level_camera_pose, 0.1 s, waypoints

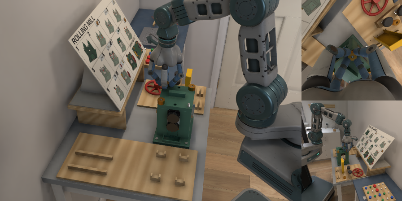R 56 677 931, 0 100 0, 99 0 -14, 19, tips 0 -17 156, 19 0 157, 0 22 157, -18 0 157. Base. Camera 849, 0 63 77, 100 0 0
R514669483500600500599500486019t500500500i500500500m500500500r500500500 B500500500

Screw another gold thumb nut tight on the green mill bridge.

R515669483500600500599500485007t500499500i501500500m500501500r499500500 B500500499
